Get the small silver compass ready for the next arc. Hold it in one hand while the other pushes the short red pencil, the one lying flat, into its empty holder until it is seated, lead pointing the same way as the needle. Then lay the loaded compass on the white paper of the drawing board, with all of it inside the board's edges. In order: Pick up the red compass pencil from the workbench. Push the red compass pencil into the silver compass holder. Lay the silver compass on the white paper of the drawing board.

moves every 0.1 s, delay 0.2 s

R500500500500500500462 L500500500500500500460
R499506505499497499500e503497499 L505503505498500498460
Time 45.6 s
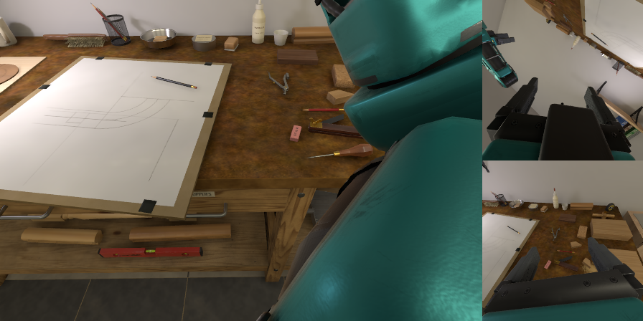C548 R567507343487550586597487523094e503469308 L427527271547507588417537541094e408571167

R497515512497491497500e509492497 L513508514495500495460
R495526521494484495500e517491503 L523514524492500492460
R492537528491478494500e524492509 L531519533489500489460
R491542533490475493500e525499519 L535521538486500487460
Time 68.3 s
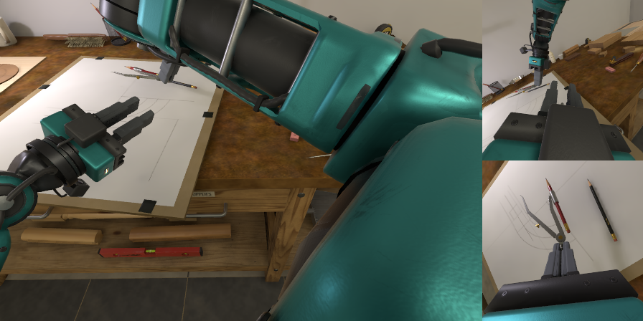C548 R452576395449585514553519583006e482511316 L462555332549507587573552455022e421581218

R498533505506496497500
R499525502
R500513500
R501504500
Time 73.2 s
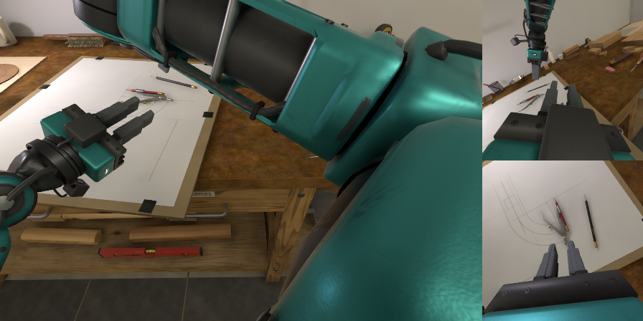C548 R456567396454586522543500590022e479508311 L462555332549507587573552455022e421581218

hold
hold
hold
hold
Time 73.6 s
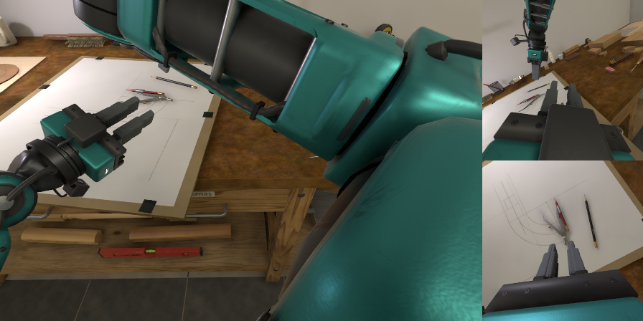C548 R456567396454586522543500590022e479508311 L462555332549507587573552455022e421581218

done
